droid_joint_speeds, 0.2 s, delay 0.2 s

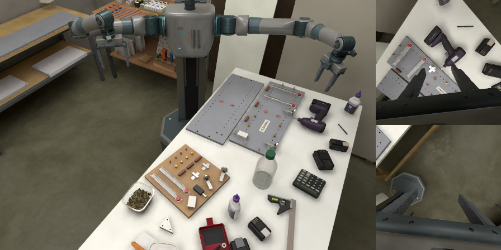R joints 103 71 -71 123 -68 114 -133, 425 -397 1165, 0 -1 -100, 18 -98 1, 122. L joints 112 81 -100 70 91 -108 103, 461 737 1073, -11 -5 -99, 91 39 -12, 76. Torso joints 715. Base. Camera 1677 71 1971, -70 -4 -71, -4 100 -2

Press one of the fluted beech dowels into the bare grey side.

[0.00, 0.00, 0.00, 0.00, 0.00, 0.00, 0.00, 0.05, -0.06, 0.09, 0.15, 0.85, 0.19, -0.02, 0.02, 0.40, 0.000, 0.000, 0.000, 0.00]
